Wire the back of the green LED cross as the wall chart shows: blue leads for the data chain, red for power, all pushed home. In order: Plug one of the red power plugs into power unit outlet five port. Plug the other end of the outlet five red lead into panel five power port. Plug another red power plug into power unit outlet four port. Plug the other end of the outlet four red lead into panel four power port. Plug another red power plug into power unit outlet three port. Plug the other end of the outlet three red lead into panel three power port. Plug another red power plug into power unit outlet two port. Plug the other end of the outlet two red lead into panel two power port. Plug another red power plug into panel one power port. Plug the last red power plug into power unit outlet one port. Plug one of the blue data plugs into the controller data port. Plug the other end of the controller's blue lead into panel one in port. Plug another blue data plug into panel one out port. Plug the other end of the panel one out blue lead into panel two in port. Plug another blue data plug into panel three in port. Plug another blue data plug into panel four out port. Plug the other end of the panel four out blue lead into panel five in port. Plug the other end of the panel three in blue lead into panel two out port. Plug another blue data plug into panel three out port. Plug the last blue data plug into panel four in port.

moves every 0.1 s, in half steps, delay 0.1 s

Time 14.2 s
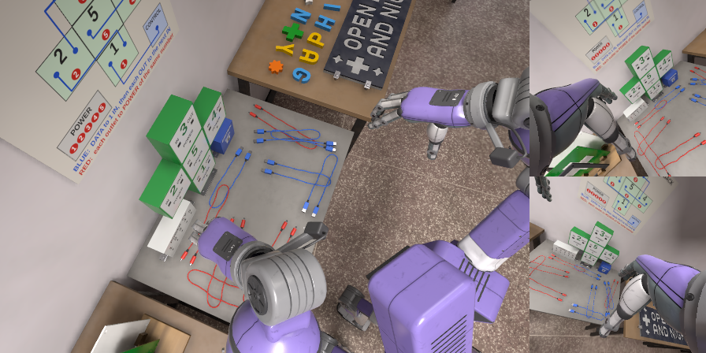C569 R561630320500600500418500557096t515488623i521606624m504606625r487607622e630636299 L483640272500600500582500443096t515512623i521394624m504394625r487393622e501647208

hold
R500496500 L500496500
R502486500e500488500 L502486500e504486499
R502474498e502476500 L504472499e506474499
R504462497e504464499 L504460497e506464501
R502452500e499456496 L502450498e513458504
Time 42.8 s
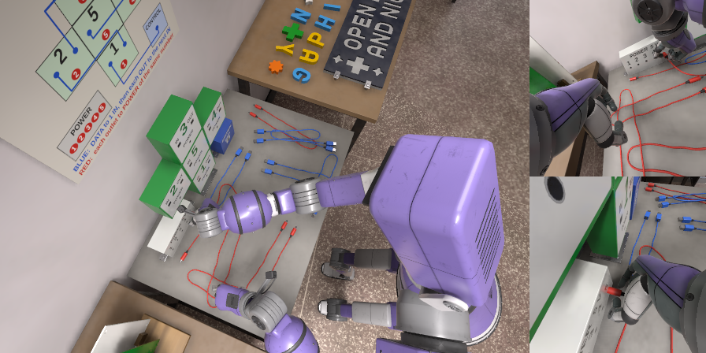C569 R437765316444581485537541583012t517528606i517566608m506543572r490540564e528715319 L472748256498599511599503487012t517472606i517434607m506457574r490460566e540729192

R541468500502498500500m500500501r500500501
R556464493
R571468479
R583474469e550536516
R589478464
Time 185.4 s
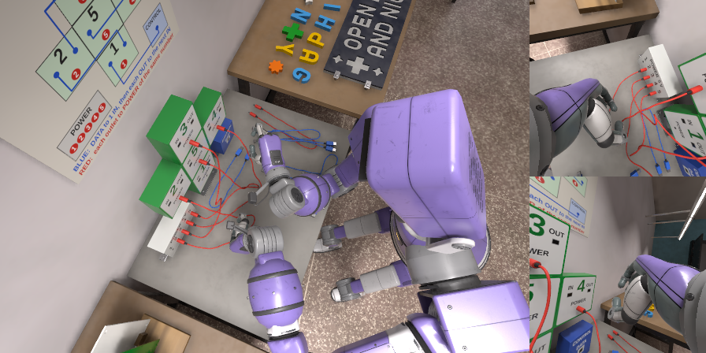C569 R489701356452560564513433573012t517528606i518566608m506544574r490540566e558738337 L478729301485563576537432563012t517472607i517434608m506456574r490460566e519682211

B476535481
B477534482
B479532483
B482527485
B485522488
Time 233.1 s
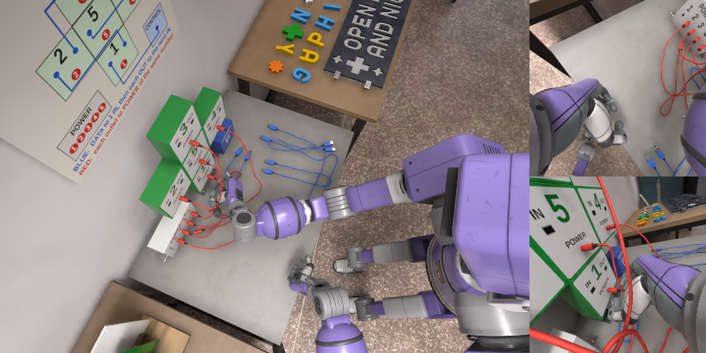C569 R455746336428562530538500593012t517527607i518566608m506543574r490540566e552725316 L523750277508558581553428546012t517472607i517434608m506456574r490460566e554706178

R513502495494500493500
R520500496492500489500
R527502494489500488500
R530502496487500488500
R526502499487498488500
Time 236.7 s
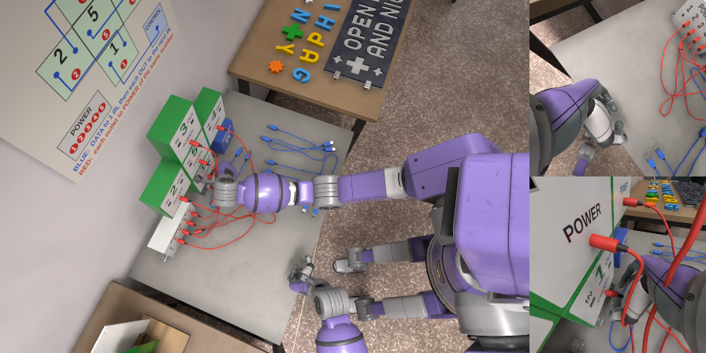C569 R452753347450586504537517591012t518528607i518566608m506543574r490540566e542716321 L523750277508558581553428546012t517472607i517434608m506456574r490460566e554705178

hold
hold
R496510503501500504500
R495520503504500507500
R493524506504502509500t500499499
R493522506504502509500t499499499
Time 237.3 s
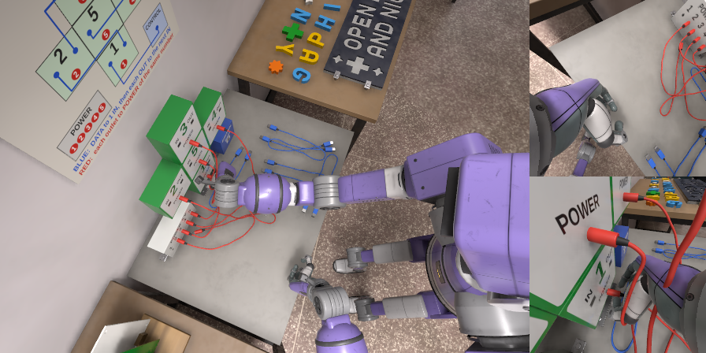C569 R451756347447584505537517591011t518528607i518566608m506543574r490540566e542716321 L523750277508558581553428546012t517472607i517434608m506456574r490460566e554705178

R496512503504502507500
hold
R500502500
hold
Rt500500501
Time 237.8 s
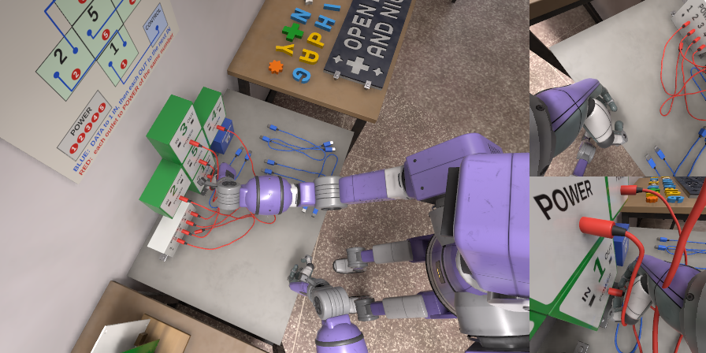C569 R450758348443582507537518591012t517527606i518566608m506543574r490540566e543717321 L523750277508558581553428546012t517472607i517434608m506456574r490460566e554705178

hold
Rt500504501i500495500
Rt500505500
Ri500495500
Ri501495500
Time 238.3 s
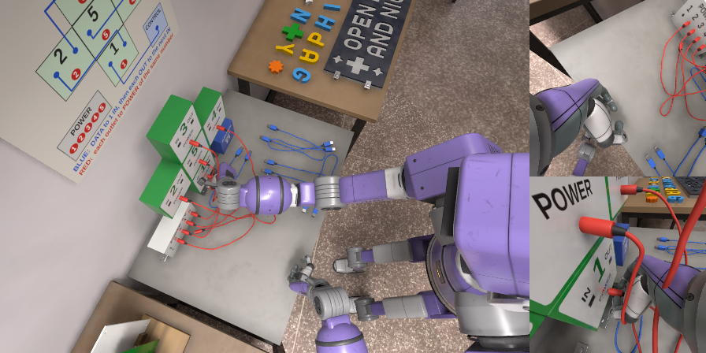C569 R450758348443582507537518591007t517531607i518562608m506543574r490540566e543717321 L523750277508558581553428546012t517472607i517434608m506456574r490460566e554705178

Rt500502500i501495500
Ri501494500
Rt500497500i500494500
Rt500501499i500497499
Rt501506497i501494496m500500498r500500498
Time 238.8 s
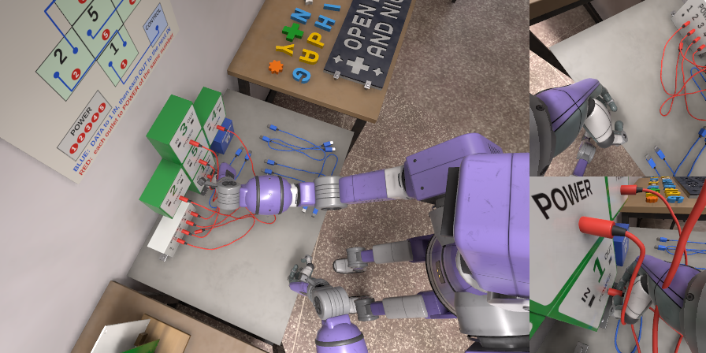C569 R450758348443582507537518591004t517531607i518556609m506543574r490540566e543717321 L523750277508558581553428546012t517472607i517434608m506456574r490460566e554705178

Rt501510496i502492495m501500497r500500497
Rt501510496i502491495
Rm500500497r500500497
Rm500500497r500500497
Rt501509496m500500497
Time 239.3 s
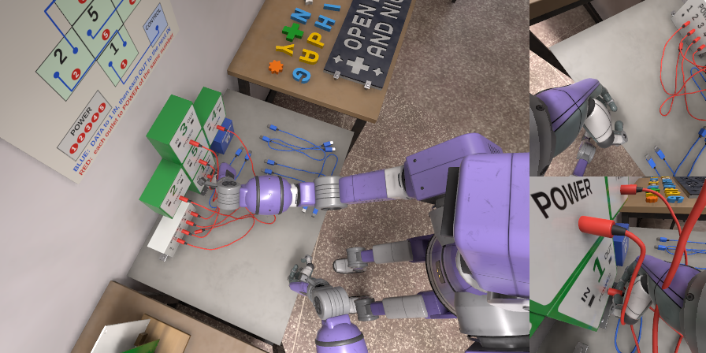C569 R450758348443582507537518591001t518534606i519556608m506543570r490540562e543717321 L523750277508558581553428546012t517472607i517434608m506456574r490460566e554705178

Rm500500497r500500497
hold
Rm500500497r500501497
R498500498500502498500t501515492i502485491m500501498
R496496499499506496500t503521487i504480486m500501498r500501499
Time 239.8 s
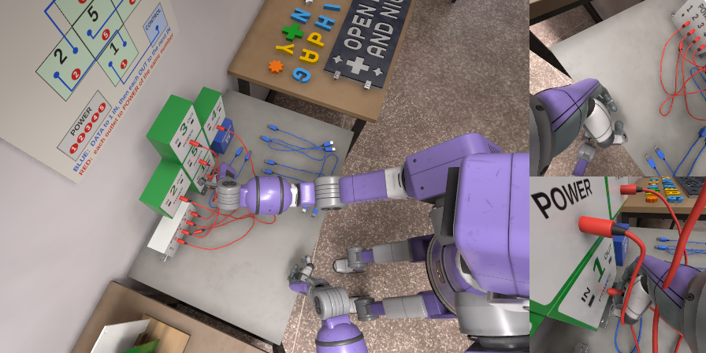C569 R450758348443582507537518591001t518534606i519556608m506543565r490541558e543717321 L523750277508558581553428546012t517472607i517434608m506456574r490460566e554705178

R494496499499510496500i504480485m500501498r500501499
R490496500500508498500t503521487i504479485m500501498
R488496502500508498500r500501499
R487496505500508500500t503521487
R486498503500510500500
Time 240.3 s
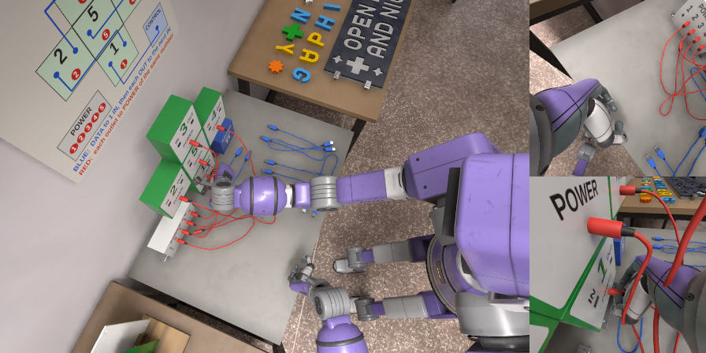C569 R450757348446584510544518588001t517535606i518556608m506545563r490542556e539713319 L523750277508558581553429546012t517472607i517434608m506456574r490460566e554705178

R488498500500512498500
R488496502500506500500
R489496504502496502500 L498502500
R491496508502488502500
R491498508503486504500
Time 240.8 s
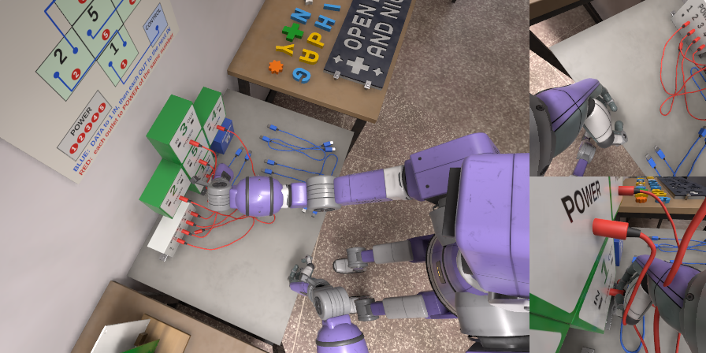C569 R449757348447584512547517587000t515535606i518556609m506545563r490543556e537710318 L523750277508558581553429546012t517472607i517434608m506456574r490460566e554705178

R489500506
R488502502500502500500
R488500502500508498500
hold
R490498502
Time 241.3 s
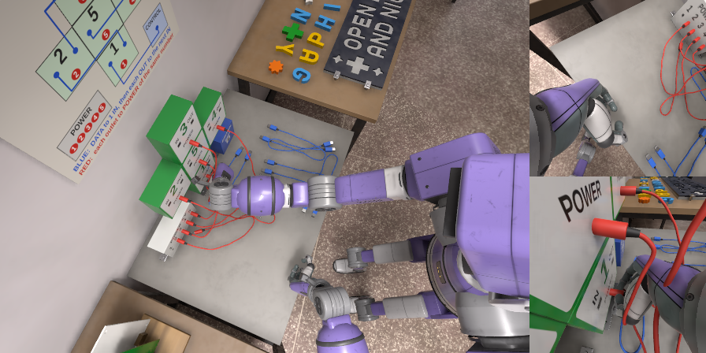C569 R449757348447584511546517587000t515535606i518556609m506545563r490543556e538711319 L524750277508558581553429546012t517472607i517434608m506456574r490460566e554705178

hold
hold
R496500501500494502500
R504500499501490504500
R504500499500490502500
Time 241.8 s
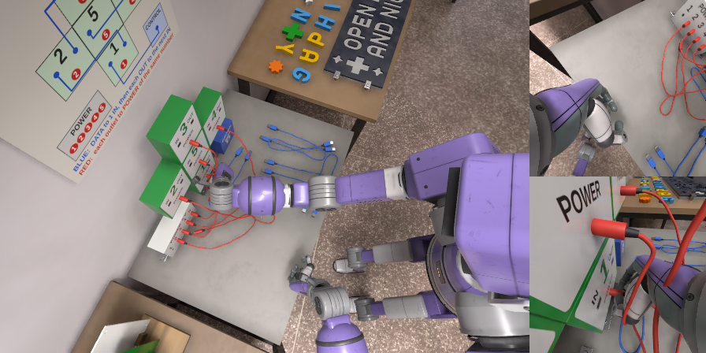C569 R449757348446583510543518588000t516535606i519556609m506545563r490543556e538712319 L523750277508558581553428546012t517472607i517434608m506456574r490460566e554706178

hold
hold
Rr500501500
Rt503515492i503486490m500499502r500500502
Rt501504497i500499496m500499506r500498506
Rt501494500i499509499m500497509r500499507
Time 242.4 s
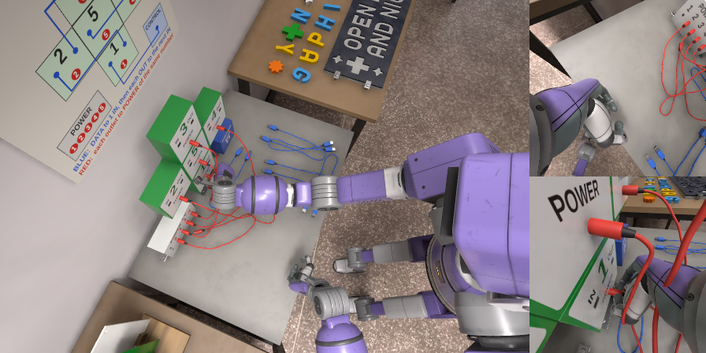C569 R449757348445583508541518590000t517535606i519556609m506544564r490543557e541715320 L523750277508558581553428546012t517472607i517434608m506456574r490460566e554705178

Rt500492501i499510500m500499506r500499506
R502500500t500491501i499510500m500500502r500499505
Rt500494501i500504500m500501504
Ri500501500
R502498500i500498500
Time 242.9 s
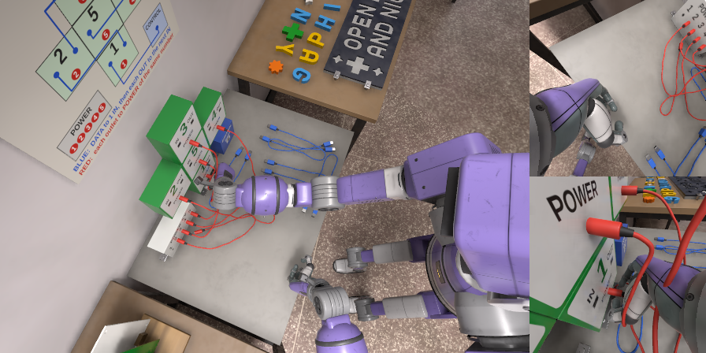C569 R450757348445583508541518590015t517526607i518568607m506543573r490540566e541715320 L523750277508558581553428546012t517472607i517434608m506456574r490460566e554706178

R509490496
R521482492t500501499i500499500
R534474485t500502499
R545470481
R558472476t500502500
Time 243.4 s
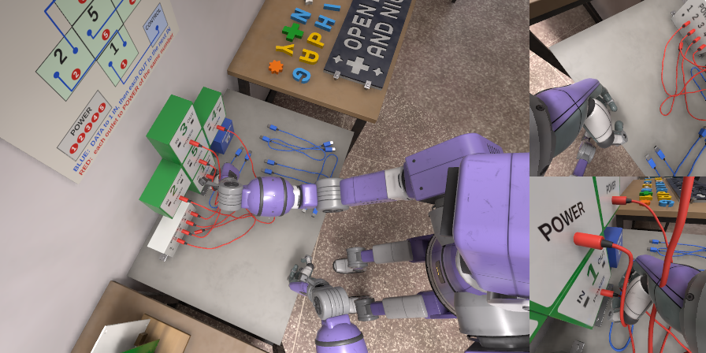C569 R455753345445583508540518590013t518526606i518566608m506543575r490540566e545719320 L523750277508558581553428545012t517472607i517434608m506456574r490460566e554706178

R572476471e551540502
R581478465e557542501
R585480465502500500500e559538498
R583484465504494497500t499500500
R579486466505484495500
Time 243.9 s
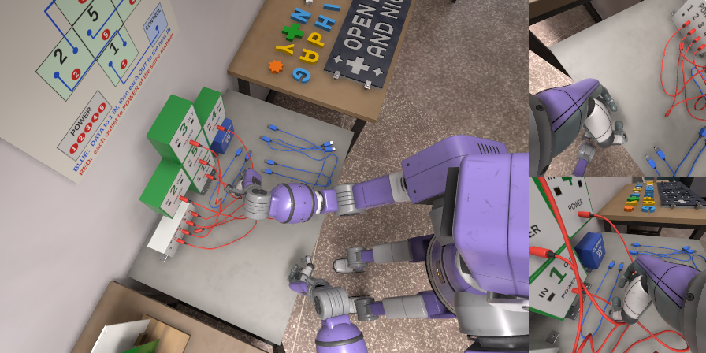C569 R475746338445583509540517590011t518528606i518566608m506543575r490540566e559729320 L523750277508558581553428545012t517472607i517434608m506456574r490460566e554706178

R571494467509470492500
R563498469514458491500
R558502472516452491500e569516547
R550502476517452493500e567512538
R537502480513462495500e558512515
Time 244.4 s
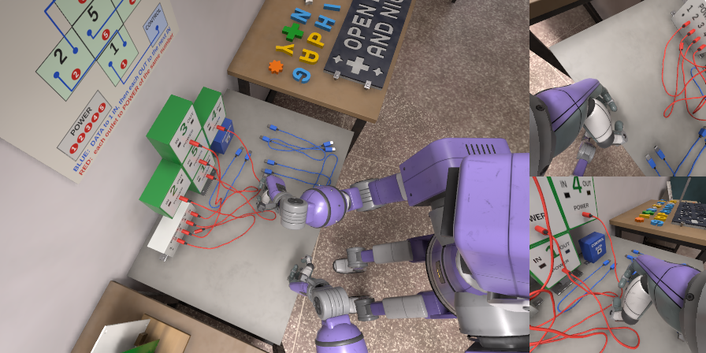C569 R492745329449586501510505599012t517528606i518566608m506543575r490540566e576736326 L523750277508558581553428545012t517472607i517434608m506456574r490460566e554705178

R526502487508474498500e542508504
R511500494504488499500
hold
R500500500
hold
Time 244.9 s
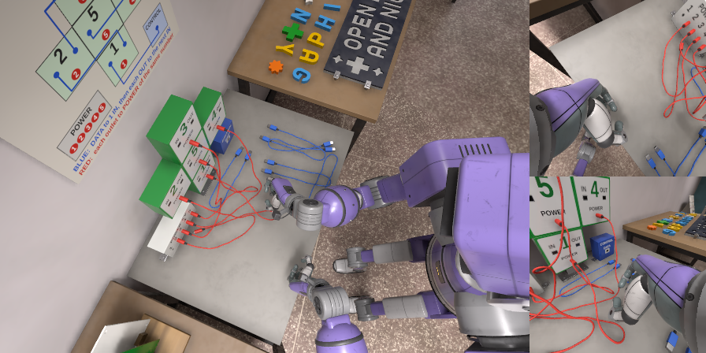C569 R497745327450587497493499600012t517528606i518566608m506543575r490540566e585738328 L523750277508558581553428546012t517472607i517434608m506456574r490460566e554706178

hold
Rt501497504i499504506
Rt501487514i497516515
Rt501475518i497530517
Rt499467512i499533508
Rt499473504
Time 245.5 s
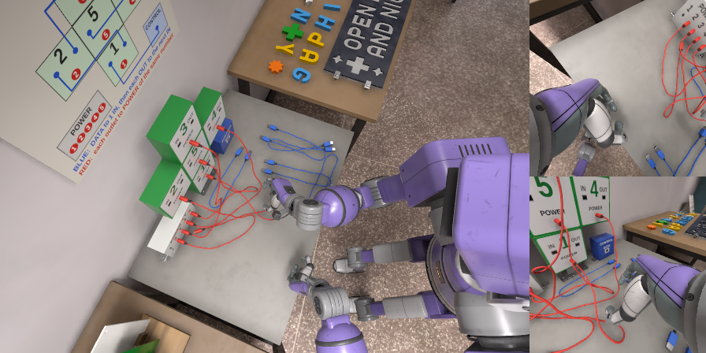C569 R497745327450587497493499600042t518510623i514591626m506543575r490540566e586738328 L523750277508558581553428546012t517472607i517434608m506456574r490460566e554706178

Rt497485499i501509498
Rt498494498
Ri500501500
hold
Rt500501501i500498501
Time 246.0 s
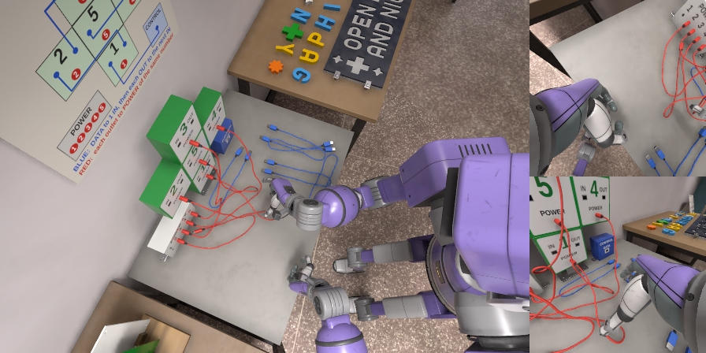C569 R497745327450587497493499600071t515489623i515606624m506543575r490540566e586738328 L523750277508558581553428546012t517472607i517434608m506456574r490460566e554706178

Rt500512502i500488502
Rt500517502i500483502
hold
Rt500510500i500490500
Rt500510500i500490500
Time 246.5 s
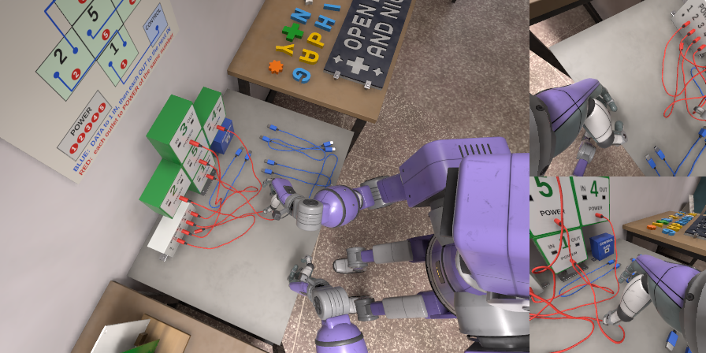C569 R497745327450587497493499600046t515505625i515589626m506543575r490540566e586738328 L523750277508558581553428546012t517472607i517434608m506456574r490460566e554706178

Rt500512500i500490500
Rt500510500i500490500
Rt500509500i500488500
Rt500509500i500487500
Rt500509499i500493499
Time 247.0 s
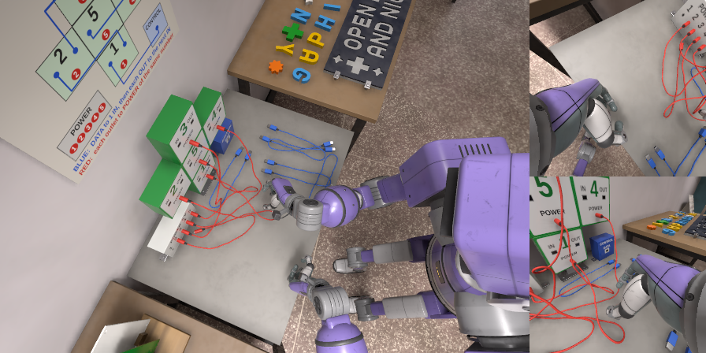C569 R497745327450587497493499600024t515519625i515572626m506543575r490540566e586738328 L523750277508558581553428546012t517472607i517434608m506456574r490460566e554706178

Rt500503499i500497499
Rt500510498i501487497m500500498r500500499
Rt500501500i500498500m500501500r499500500
Rt500502501i500500501r499500500
Rt500504499i500497499m499500500r500500499
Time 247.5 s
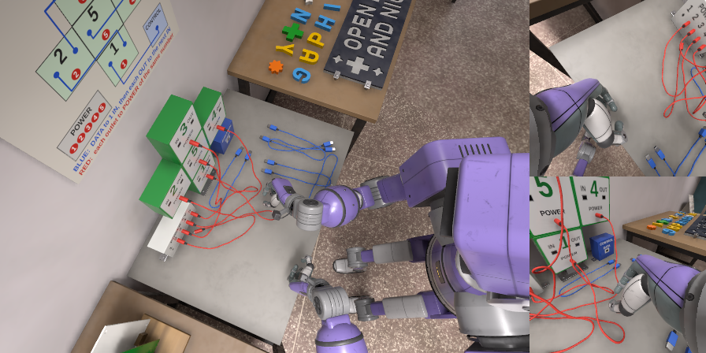C569 R497745327450587497493499600009t515529624i516561624m507544574r490540566e586738328 L523750277508558581553428546012t517472607i517434608m506456574r490460566e554706178

Rt502518495i503483494m500500497r501500497
Rt500501500i500502500m500499500r501500500
Rm500500501
R500504498t499491503
R499510496500498500500i499504501
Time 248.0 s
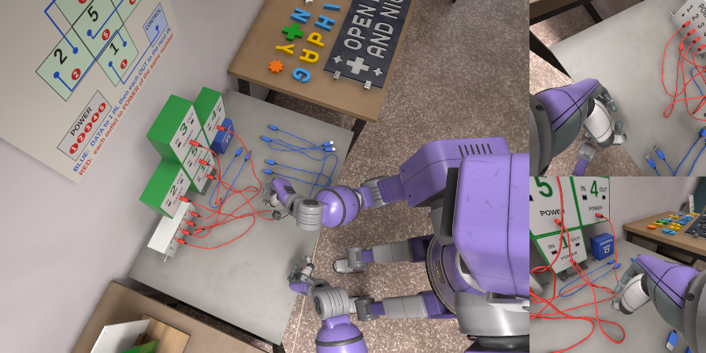C569 R497745327450587497494499600006t515532624i516562625m506543574r490540565e586738328 L523750277508558581553428546012t517472607i517434608m506456574r490460566e554706178

R499518494500496498500
R500524492500496498500
R500526492500496498500
R500526492500494498500
R498524490500494498500
